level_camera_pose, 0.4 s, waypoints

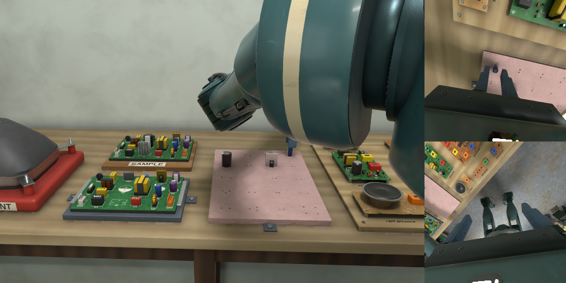R 474 0 446, 0 100 0, 83 0 -55, 110. L 199 330 853, 0 100 0, -5 0 -100, 25. Base. Camera 372, 0 36 93, 100 0 0
R618500361500600500583500445110 L550582463500600500495500400025 B500500500

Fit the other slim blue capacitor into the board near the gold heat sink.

R618500362 L550588463
